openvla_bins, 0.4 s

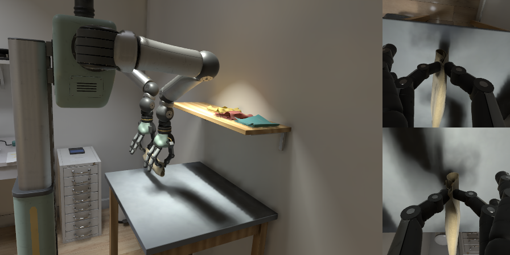R -123 164 1221, -4 97 24, -87 8 -48, 1, tips 0 -2 144, 23 78 145, 0 16 145, -23 77 145. L -230 111 1416, -4 97 24, 87 -8 49, 1, tips 0 4 143, 23 -78 145, 0 -14 145, -23 -87 142. Base. Camera 560, 7 -97 -22

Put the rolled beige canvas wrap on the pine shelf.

122 98 128 126 130 127 0 128 128 128 128 128 128 128 128 128 128 128 128 123 98 128 129 130 127 0 128 128 128 128 128 128 128 128 128 128 128 128 128 128 128
